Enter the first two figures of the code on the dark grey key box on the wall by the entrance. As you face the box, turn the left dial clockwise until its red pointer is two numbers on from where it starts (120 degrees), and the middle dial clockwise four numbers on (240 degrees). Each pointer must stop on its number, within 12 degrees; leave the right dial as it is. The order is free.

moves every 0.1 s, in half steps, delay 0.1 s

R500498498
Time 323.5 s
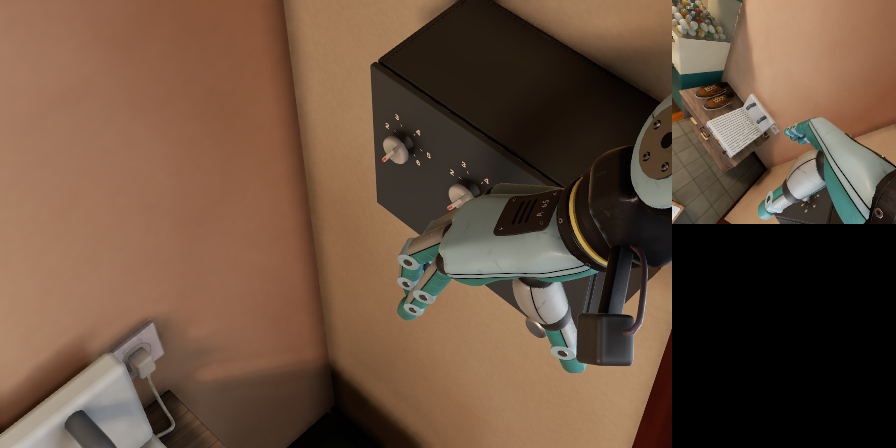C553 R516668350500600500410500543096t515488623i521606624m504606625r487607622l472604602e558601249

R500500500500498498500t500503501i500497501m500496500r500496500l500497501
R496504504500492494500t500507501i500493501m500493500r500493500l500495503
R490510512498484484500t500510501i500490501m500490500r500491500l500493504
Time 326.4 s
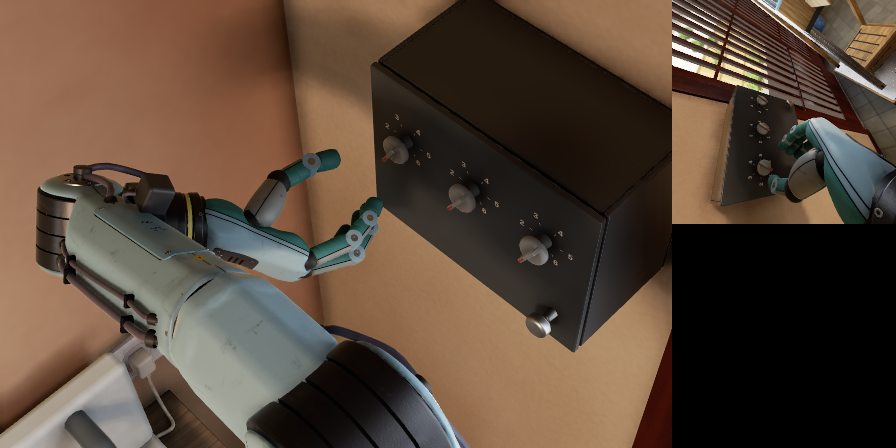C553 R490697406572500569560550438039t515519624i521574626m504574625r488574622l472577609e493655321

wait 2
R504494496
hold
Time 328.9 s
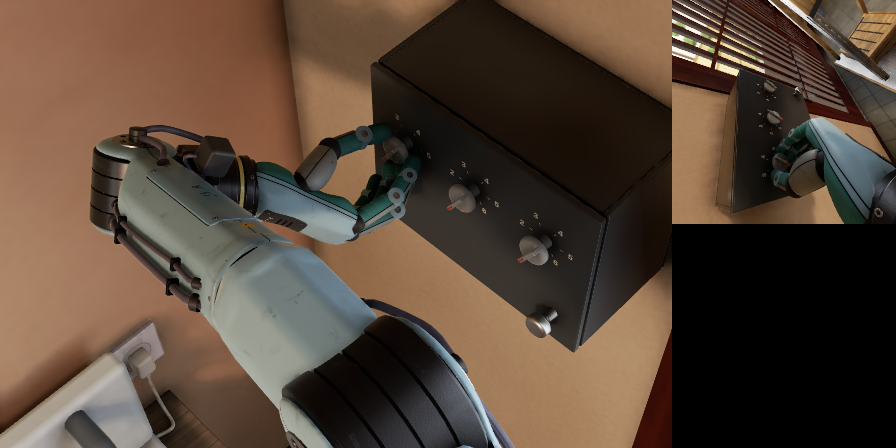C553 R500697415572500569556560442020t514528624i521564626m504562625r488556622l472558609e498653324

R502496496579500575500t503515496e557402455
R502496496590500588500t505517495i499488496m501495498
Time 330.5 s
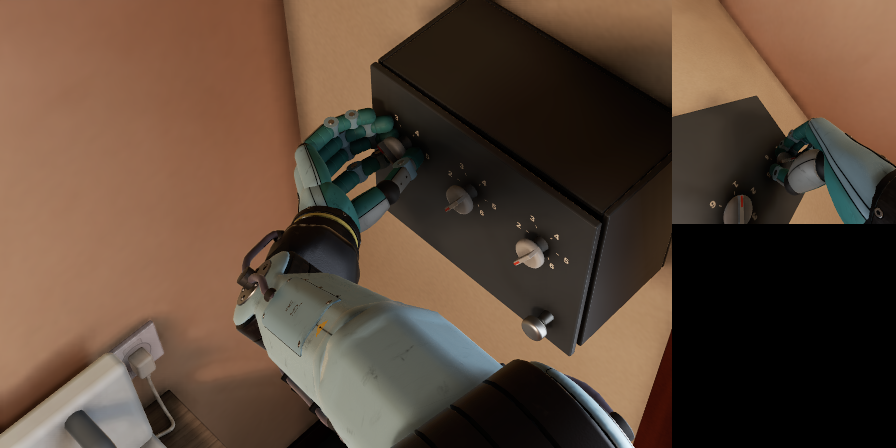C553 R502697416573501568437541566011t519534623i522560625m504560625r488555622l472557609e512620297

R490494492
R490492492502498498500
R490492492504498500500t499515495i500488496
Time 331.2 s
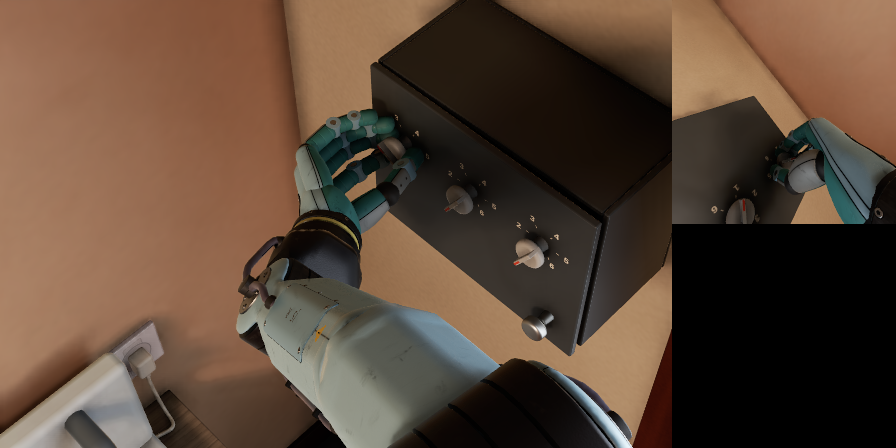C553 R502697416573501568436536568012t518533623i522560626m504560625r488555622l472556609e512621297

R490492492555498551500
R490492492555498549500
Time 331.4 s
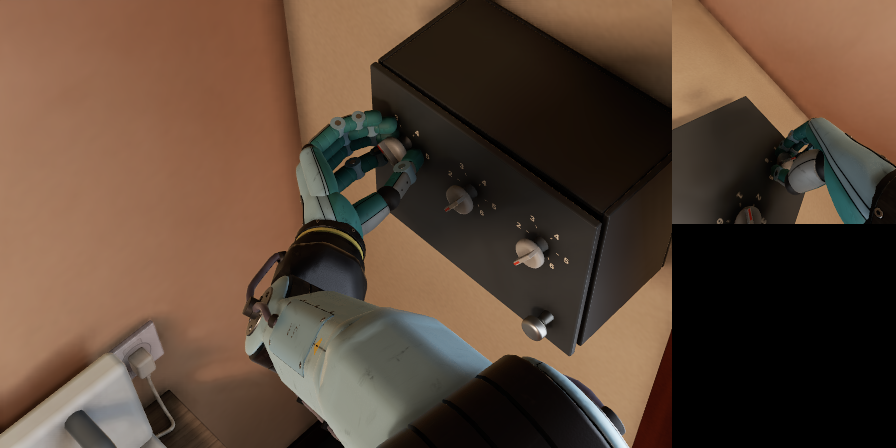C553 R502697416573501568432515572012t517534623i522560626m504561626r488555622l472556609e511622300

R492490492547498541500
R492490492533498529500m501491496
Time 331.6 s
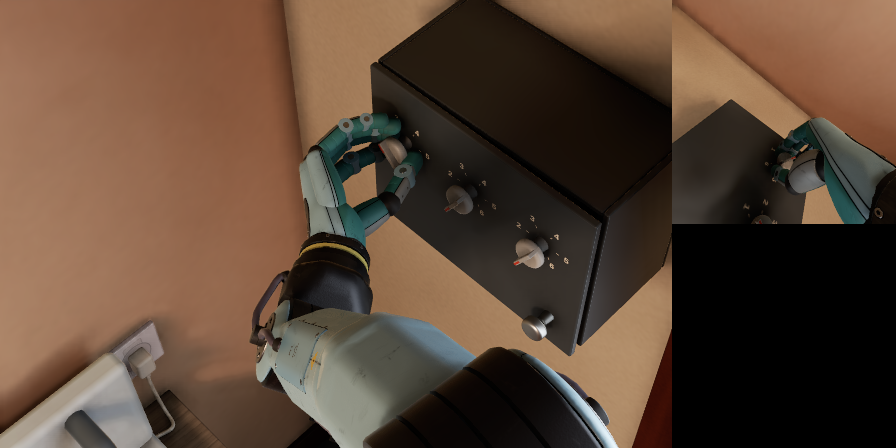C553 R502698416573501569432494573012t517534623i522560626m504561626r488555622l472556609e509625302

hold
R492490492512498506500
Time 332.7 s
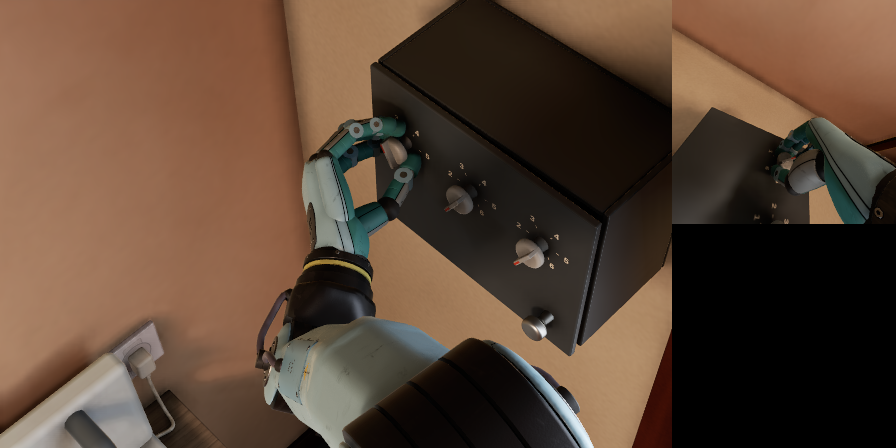C553 R502698416572501569433479571011t517534623i522560626m505560625r488555622l472556609e508626304

hold
R502496496500500500500
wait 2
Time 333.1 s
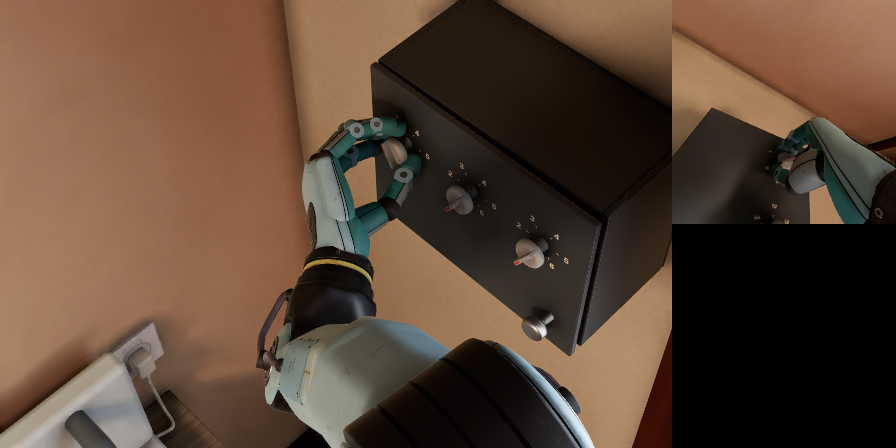C553 R502698416572502569432479571011t517534623i522560626m504560625r488555622l472556609e508626304

hold
Rt498508498i499493498m500495498
Rt500501500i500499500m500499500
Rt500499500i500501500m500501500r500501500l500501500
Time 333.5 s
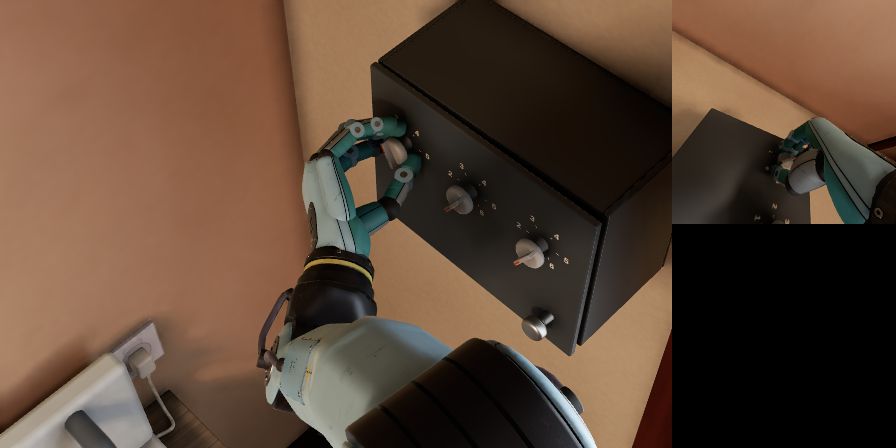C553 R502698416572502569432479571012t517533623i521560626m504560625r488555622l472556609e508626304

hold
Rt500499500i500501500m500501500r500502500l500502500
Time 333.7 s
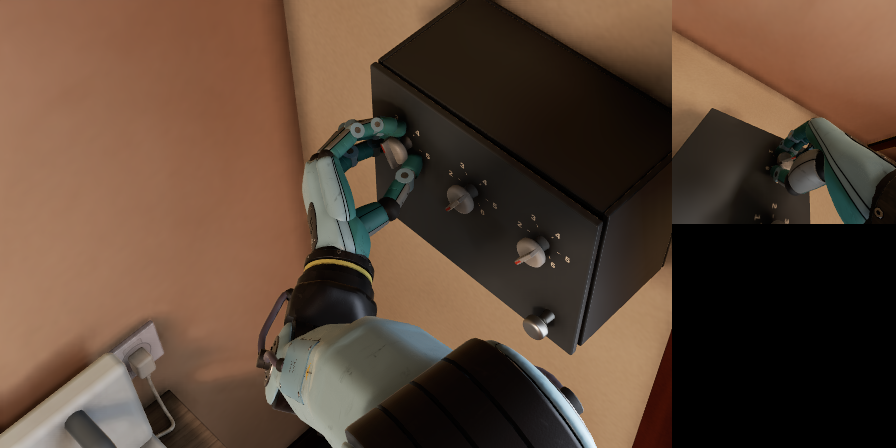C553 R502698416572502569433479571014t517532623i522562626m504561625r488555622l472557609e508626304

Rm500501500r500502500l500502500
Rt500496500i500503500m500504500r500504500l500504500
Rt499492500i499510499m500510499r500510500l500510500
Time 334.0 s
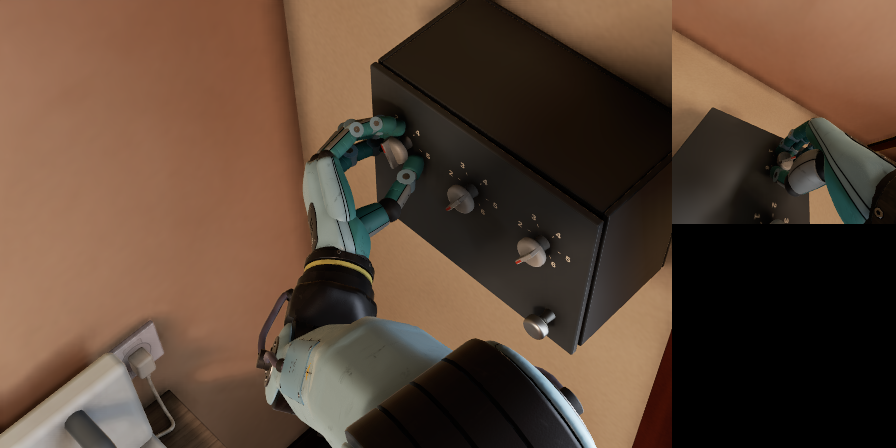C553 R502698416572502569433479571016t517531624i522563626m504562625r488557622l472559609e508626304

Rt499489501i499514499m500514499r500514500l499515500
Rt499492501r500513500l500513500
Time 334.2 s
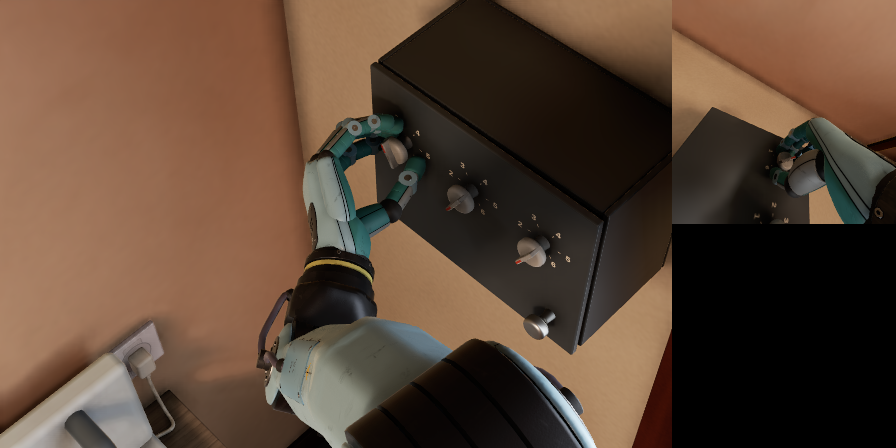C553 R502698416572502569433479571028t516526624i521569625m504569625r488564622l472565609e508626304

R500498498i500503500m500503500l501508500
Rt499498500i500498500
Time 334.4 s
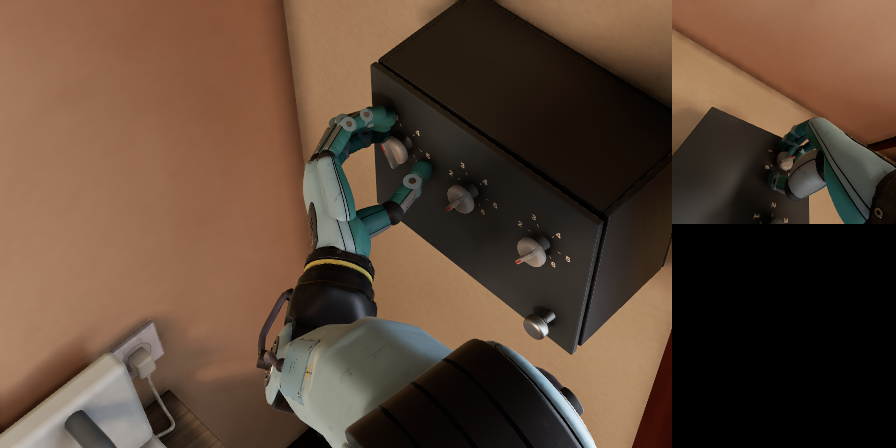C553 R502697416572502569433479571040t516521624i521576625m504576625r488572622l472574609e508626304

R498496496m500498501
R494494492502500498500
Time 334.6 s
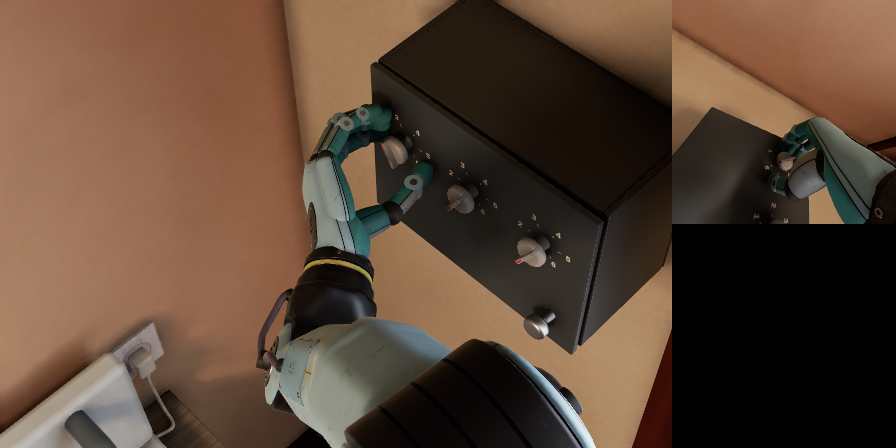C553 R502698416572502569433479571039t515520624i521574625m504575625r488574622l472576609e508626304

R490492488
R490492488502500498500
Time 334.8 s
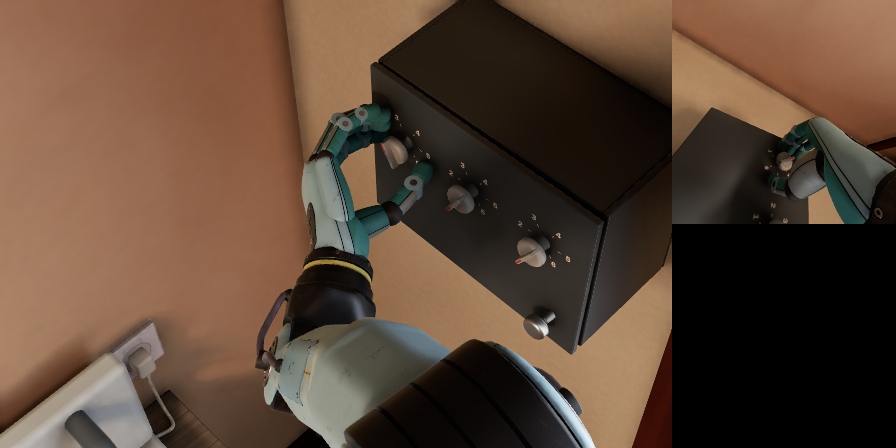C553 R501697416572501569432479571039t515520624i521574625m504574625r488574622l473576609e508626303

R492494490
R492496490
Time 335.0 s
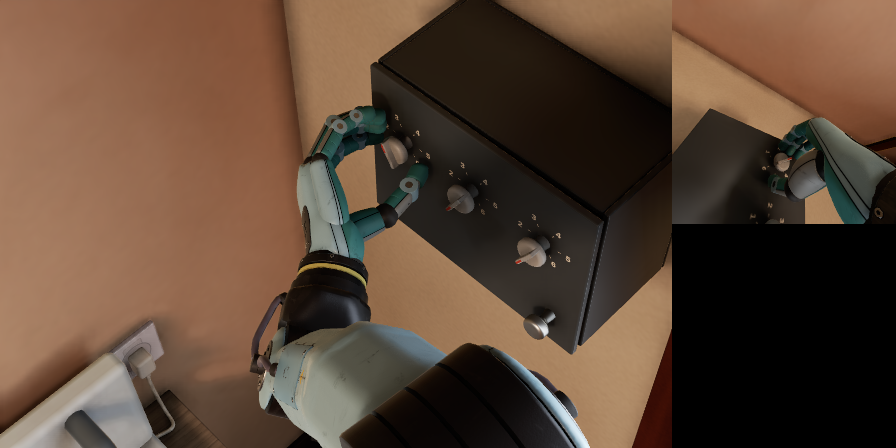C553 R500697415572500569432479571039t515520624i521574625m504574626r488574622l473576609e508626303

R492498488498500498500
R490498484492500492500
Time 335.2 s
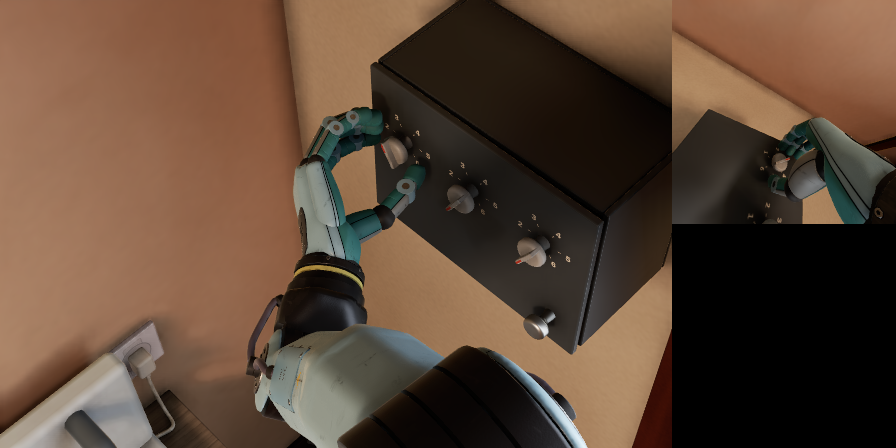C553 R499697414572500569432479571039t515520624i521574625m504574626r488574622l473576609e507626302

R488496482480500482500
R486496476465500465500
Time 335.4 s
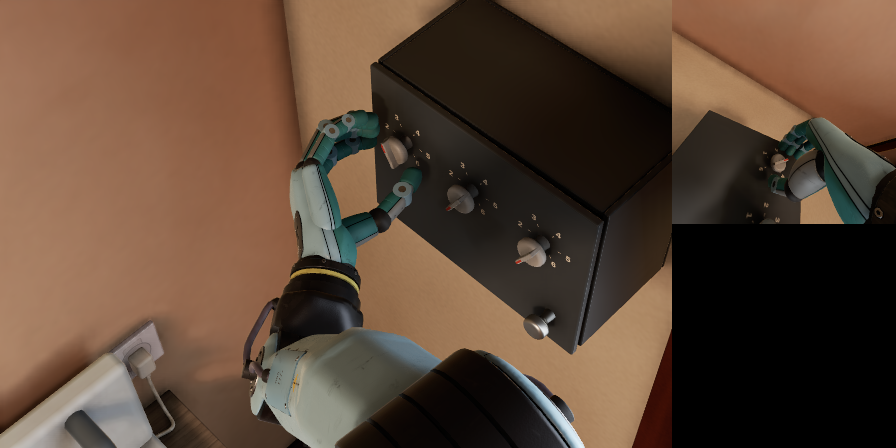C553 R498697413572500569432483571039t515520624i521574625m504574626r488574622l473576609e508625301

R489496472449500449500
R495498468435500437500
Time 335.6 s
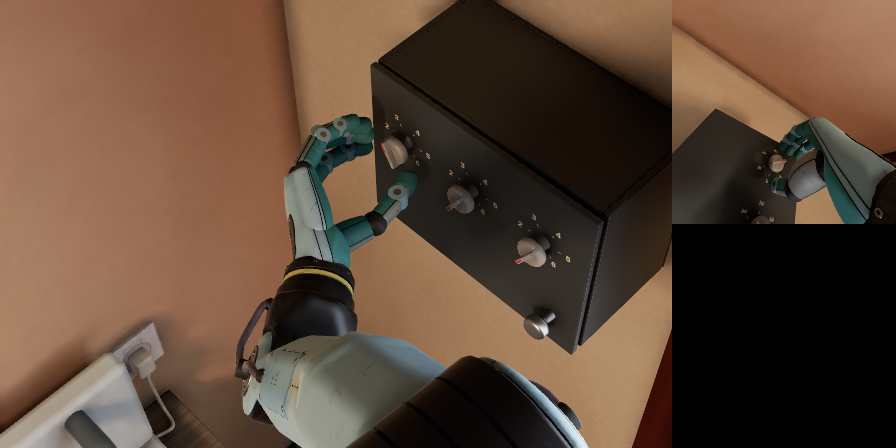C553 R497697411572500569431498572039t515520624i521574625m504574626r488574622l473576609e509622298

R499496468427500431500e505472444
R501496468427500433500e489482444
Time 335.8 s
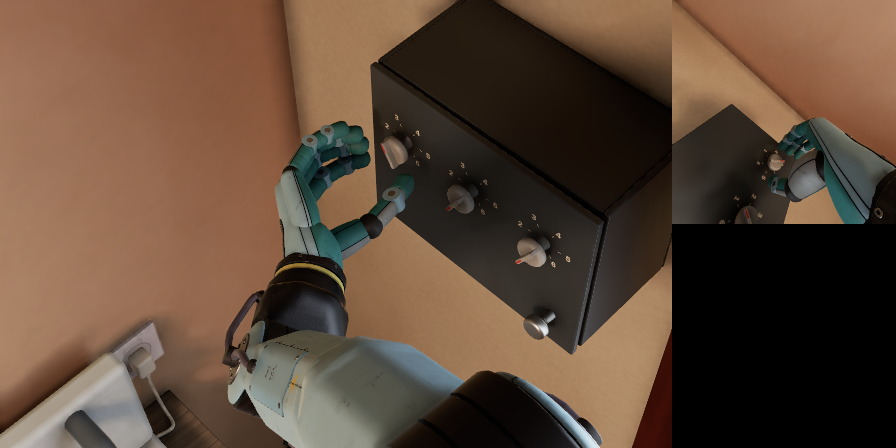C553 R497697409573499569433517572039t515520624i521574625m504574626r488574622l473576609e510621296

R503496470431498437500e489490462
R504496472433498439500
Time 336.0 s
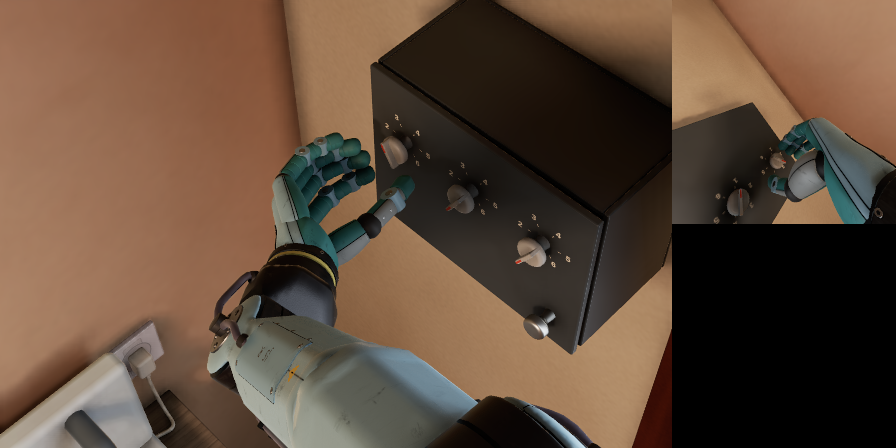C553 R497697406573499568442551563039t515520624i521574625m504574626r488574622l473576609e509619289

R510496474433498439500
R512498474431500435500
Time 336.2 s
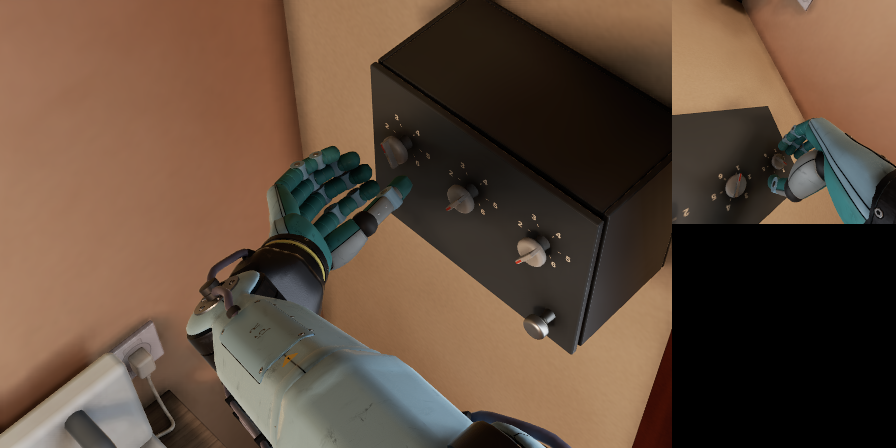C553 R497696405573499569449567554039t515520624i521574625m504574626r488574622l473576609e509618289

R516498474427500431500
R520500472421500425500
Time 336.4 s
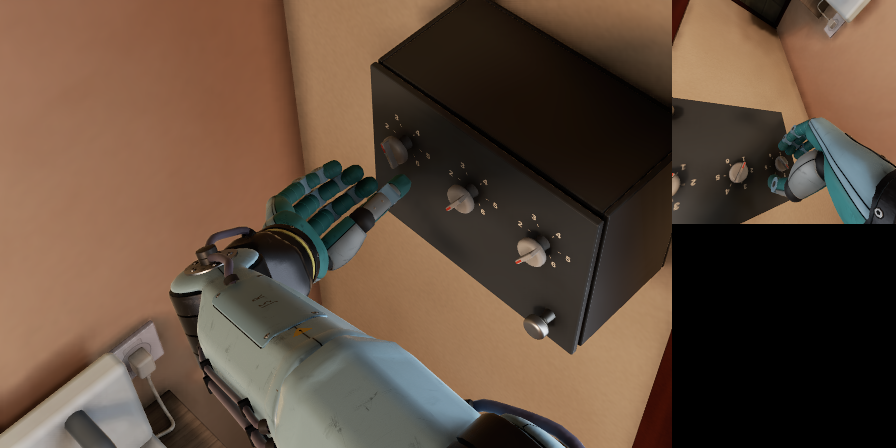C553 R498696403572499569463584540039t515520624i521574625m504574626r488574622l473576609e510618290

R522500472417500423500
R526500474415502420500
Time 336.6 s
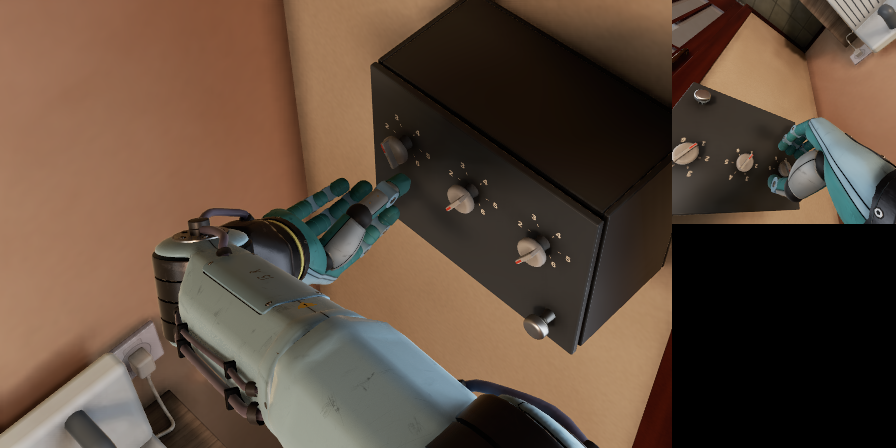C553 R500696400572499569488598514039t515520624i521574625m504574626r488574622l473576609e509621295

R526500476415502418500
R530498481415502418500
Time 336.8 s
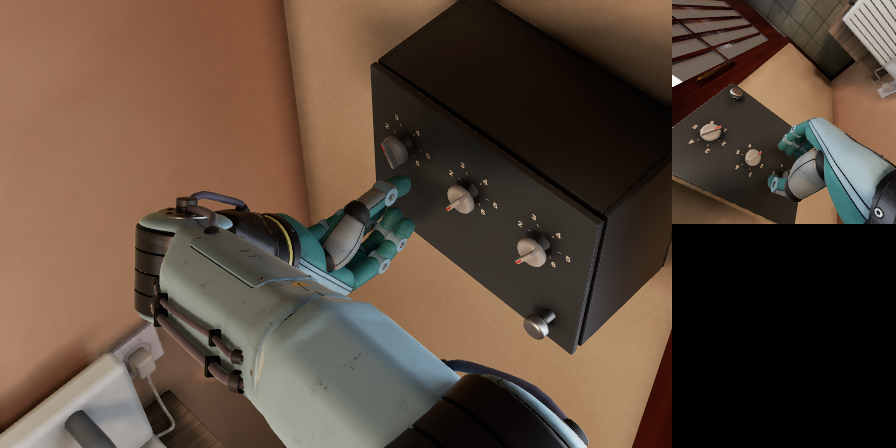C553 R501696399572499570504600496039t515520624i521574625m504574626r488574622l473576609e508623298

R532498485415502418500
R534498489417502419500
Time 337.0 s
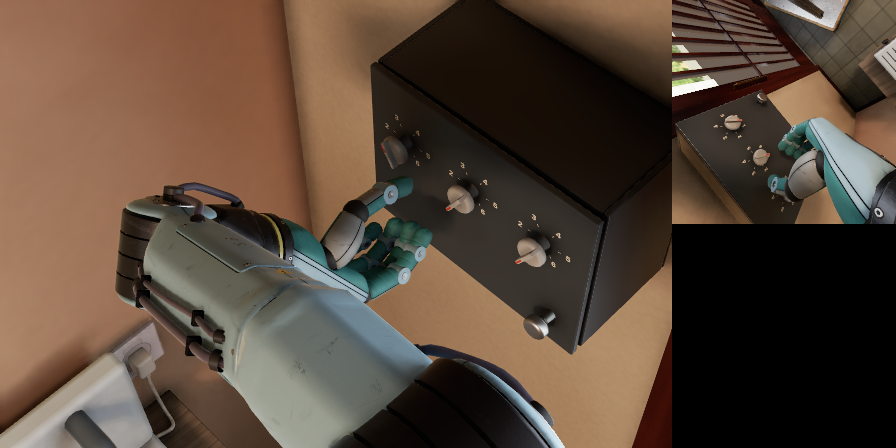C553 R504697397572500570527592472039t515520624i521574625m504574626r488574622l473576609e505628302

R534498497417502419500e465568555
R534498503419502419500e469566551
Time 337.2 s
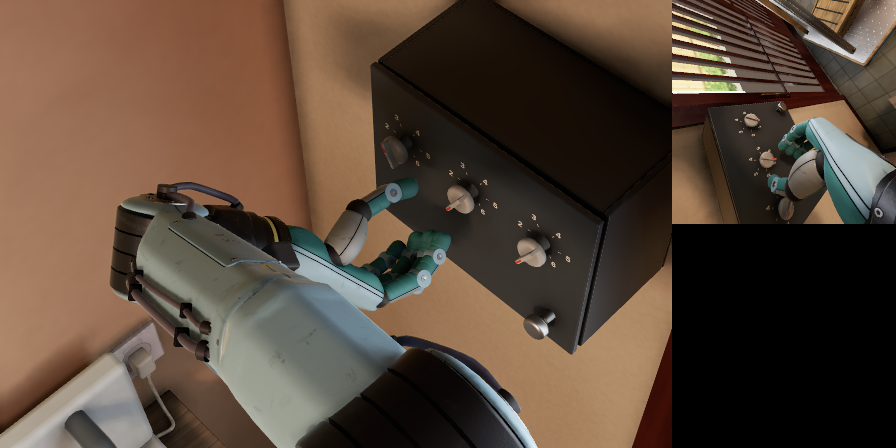C553 R507697396572501570551568448039t515520624i521574625m504574626r488574622l473576609e500635309

R532496511425502425500
R528498512435500433500e468554527
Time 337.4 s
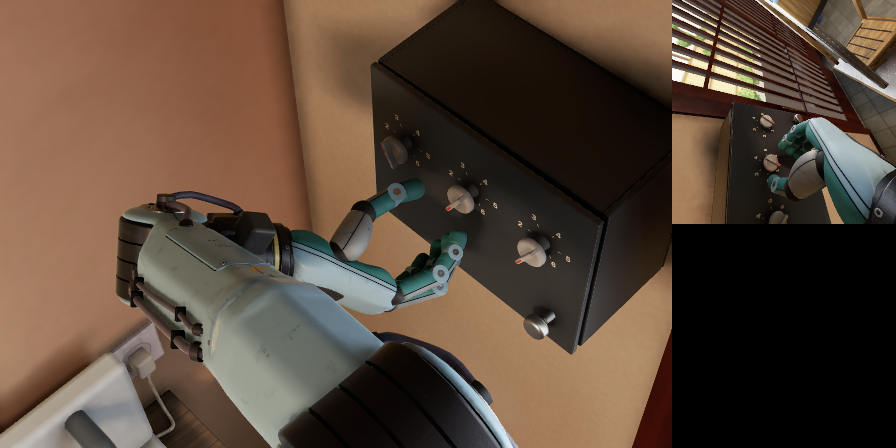C553 R510697397572501570563541434039t515520624i521574625m504574626r488574622l473576609e498641313

R522496514451500449500e466544511
R516496510467500465500t500502500i500499500m500497500r500497500l500498500e472530503
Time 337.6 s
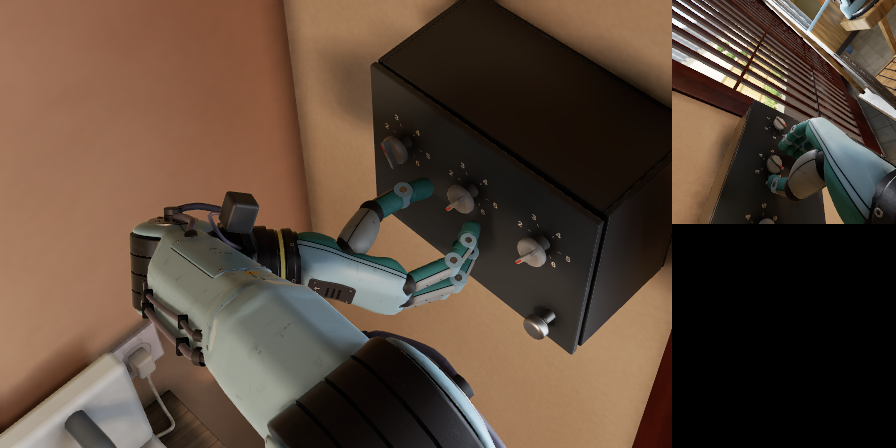C553 R512697398572501569568516429039t515520624i521574625m504574626r488574622l473576609e495645314

R512496508t500505500i500496500m500494500r500494500l500495500
R510496504494500492500t500508500i500492500m500491500r500491500l500492500
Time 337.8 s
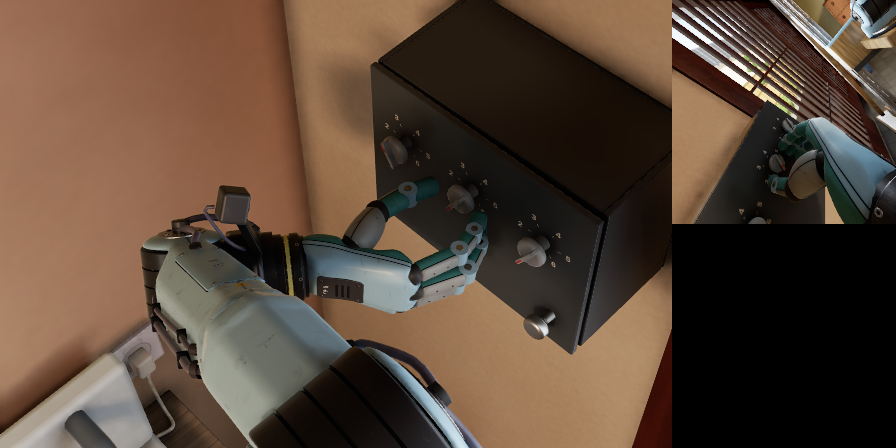C553 R513697399572501569569503428037t515521624i521573625m504572626r488572622l472575609e493646315

Rt500510500i500490500m500490499r500490500l500490500
Rt500511500i500489500m500490499r500494500l500490500
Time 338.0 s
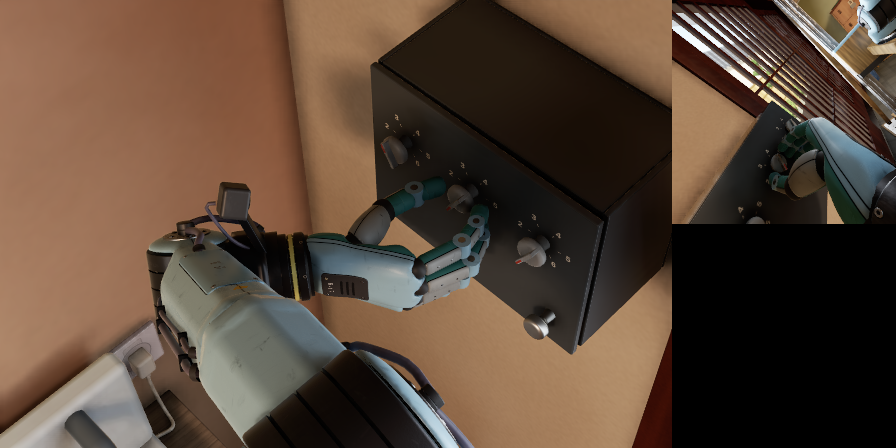C553 R514697400572500569569500428026t515526624i521568625m504566626r488566622l472569609e493647315

Rt500504500i500493500m500495500r500494500l500495500
Rt500504499i500499499m500501500r500497500l500497500
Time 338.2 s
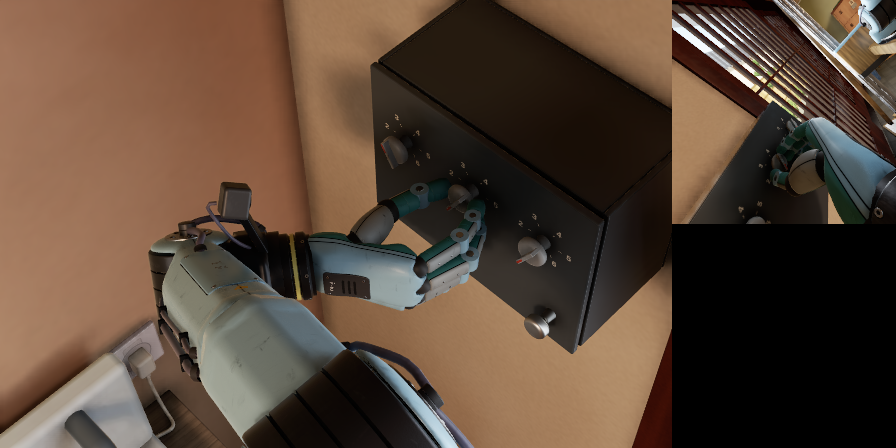C553 R514696400572500569569500428019t515529625i521564626m504562625r488562622l472563609e493647315

R502498498t501512496i500496498m500499499
Rt502519494i499492497m500497498
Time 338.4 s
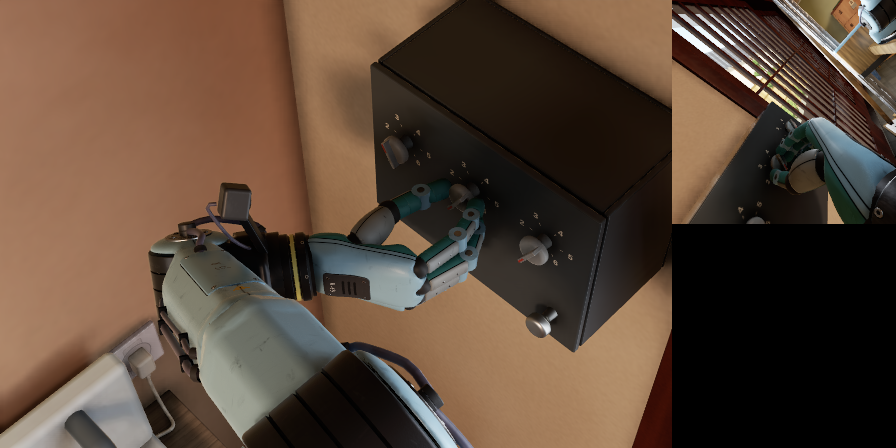C553 R514696400572500569569500428019t515529625i521564625m504562625r488560622l472562609e493647315

R504498498506500506500t502518494i499491497m500496498
R508498500518502516500t501519494i499488497m500494498r500498500l500499500
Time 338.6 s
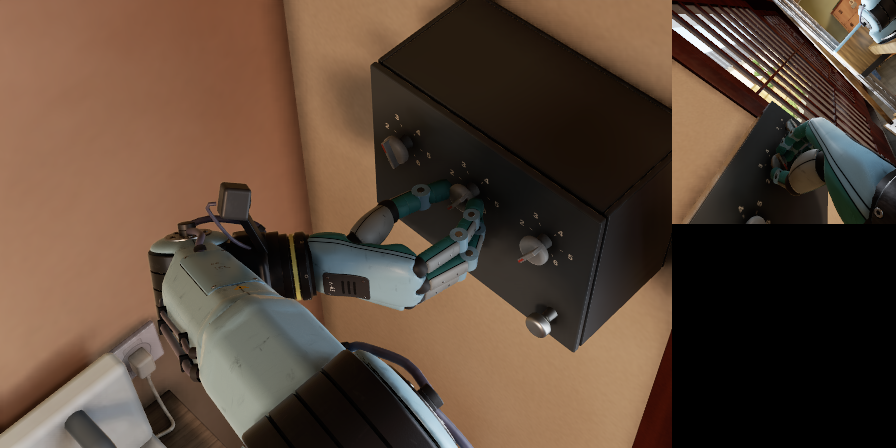C553 R513697400572500569569500428017t515531624i521564625m504562625r488560622l472561609e493647315

R508498500539502537500l500498500
R508498502563500561500
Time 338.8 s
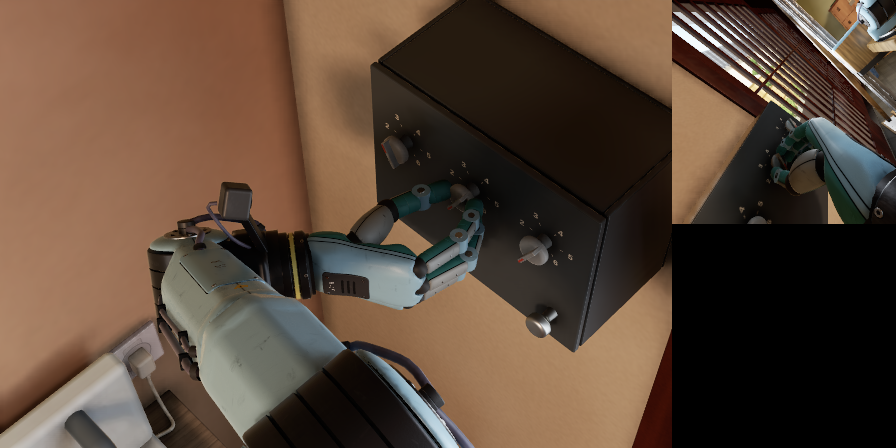C553 R514696400572500569569508428016t514531624i521563625m504561625r488559622l472561609e494645314

R508498502583500579500t503519494
R508498502594500592500t505519494
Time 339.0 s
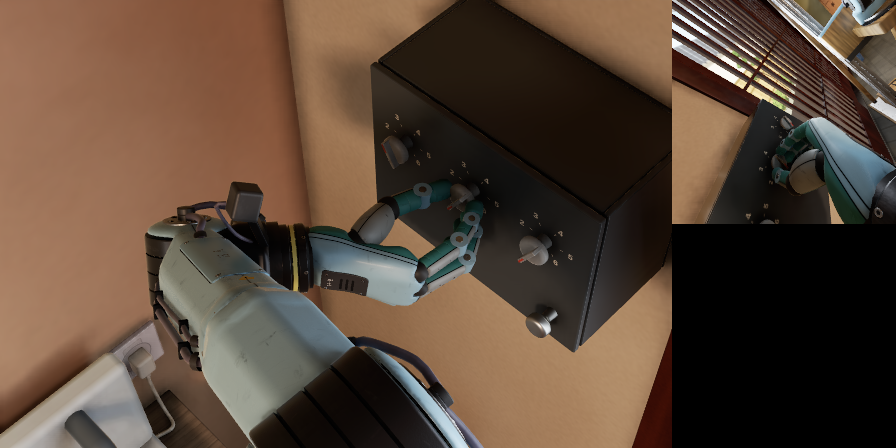C553 R514696400572499569567525430016t513531624i521563625m504561625r488558622l472559609e495643314

R508498502598500598500
R508498502600500602500
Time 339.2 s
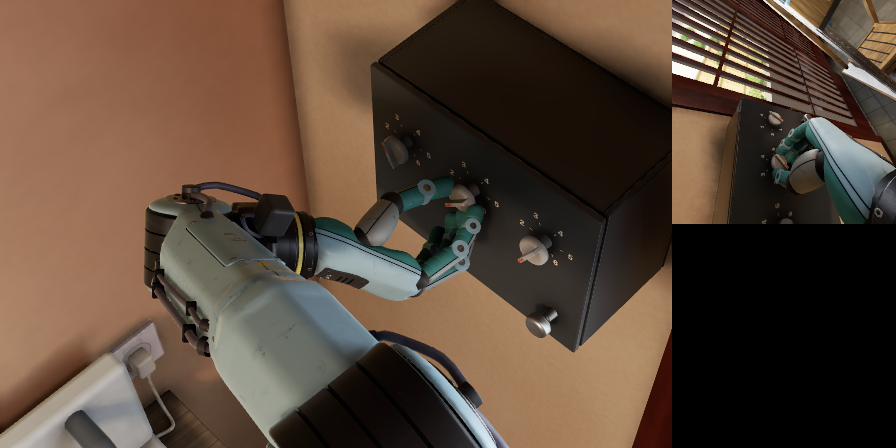C553 R514696400572499569553565446015t513531624i521563625m504560625r488558622l472559609e502633308

R508498502602500602500
R508498502602500602500
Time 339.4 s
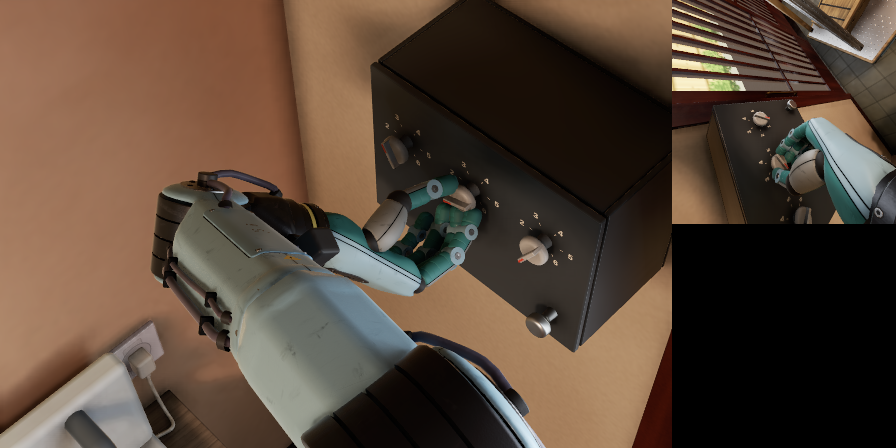C553 R514696400572499569537585463016t513531624i521563625m504560625r488558622l472559609e504629304

R508498502596500594500
R508498502585498584500t506519494i499489496m501496499e525452416
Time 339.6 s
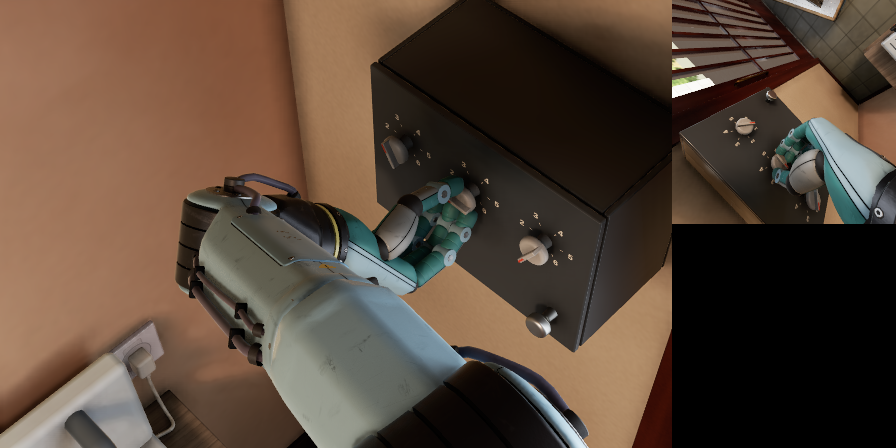C553 R514696400573498569511599491015t513531624i521563625m504560625r488558622l472559609e509622297

R508498502575498575500e490474416
R508498502565498567500e467490421
